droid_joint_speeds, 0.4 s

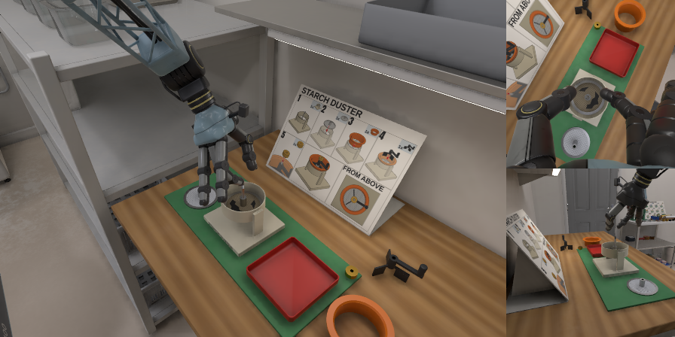R joints 11 26 29 113 122 -55 30, 697 -6 205, 22 -48 -85, -91 -41 0, 41, tips 0 -38 176, 30 124 157, 0 27 178, -30 123 159. Torso joints 516. Camera 337 -498 686, 49 62 -61, 78 -62 0

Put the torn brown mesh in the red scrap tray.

[-0.06, 0.07, -0.02, 0.01, -0.06, 0.01, 0.12, 0.78, 0.000, 0.005, 0.000, 0.000, 0.000, -0.003, 0.000, -0.003, 0.000, 0.000, 0.000, 0.000, 0.000]
